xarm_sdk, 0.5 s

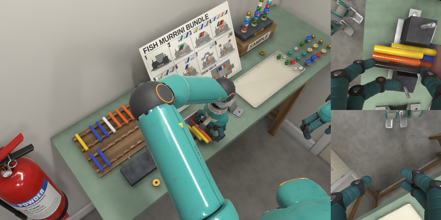R 362 -158 166, 0 0 -100, 0 100 0, 50, tips 0 -34 146, 12 33 147, -12 33 147. L 461 144 59, 1 1 -100, 78 62 2, 56, tips 0 68 146, 12 -25 147, -12 15 123. Base. Camera -33 358 933, 57 -6 -82, -11 -99 0
right.set_servo_cartesian([361.9, -158.3, 165.8, 180.0, 0.0, 180.0])
right.set_gripper_position(335)
right.move_thumb(0.0, -34.1, 145.7)
right.move_index(11.5, 32.7, 146.8)
right.move_middle(-11.5, 32.7, 146.8)
left.set_servo_cartesian([461.4, 144.5, 59.0, 179.1, -0.2, 128.6])
left.set_gripper_position(376)
left.move_thumb(0.0, 67.9, 145.7)
left.move_index(11.5, -25.0, 147.1)
left.move_middle(-11.5, 15.0, 122.9)
base.move(0.0, 0.0, 0.0)

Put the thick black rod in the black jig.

right.set_servo_cartesian([361.8, -158.3, 166.0, 180.0, 0.0, 180.0])
right.set_gripper_position(338)
right.move_thumb(0.0, -33.9, 145.7)
right.move_index(11.5, 33.1, 146.9)
right.move_middle(-11.5, 33.1, 146.9)
left.set_servo_cartesian([461.4, 144.5, 59.2, 179.1, -0.1, 128.6])
left.move_thumb(0.0, 66.4, 149.0)
left.move_index(11.5, -31.7, 147.1)
